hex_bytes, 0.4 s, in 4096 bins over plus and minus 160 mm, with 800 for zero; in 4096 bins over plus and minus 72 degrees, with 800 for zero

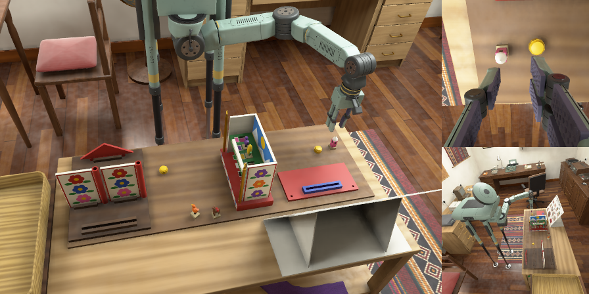R 446 898 955, -2 100 1, -98 -1 -20, 32. Base. Camera 1782, 3 74 68, 100 -5 0

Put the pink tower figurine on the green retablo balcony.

7DB7049DB800800800BAC800800800
